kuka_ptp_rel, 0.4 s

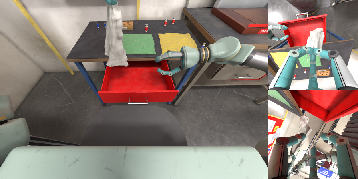R joints 92 66 -93 118 -43 40 16, 442 -131 905, 12 94 -31, -99 13 1, 50, tips 0 -33 146, 28 16 146, -29 17 146. L joints 130 11 -93 59 -117 148 106, 491 51 1112, 0 0 -100, -38 93 0, 1, tips 0 8 144, 8 -2 143, -8 -5 144. Torso joints 162. Base. Head 0 55. Camera 97 -19 1189, 57 1 -82, 0 -100 -2

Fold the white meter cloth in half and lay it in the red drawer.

R: GRIP(50.5)
L: PTP_REL {A1 -0.05, A2 0.22, A3 0.23, A4 0.51, A5 0.03, A6 -0.08, A7 0.42}
L: GRIP(0.0)
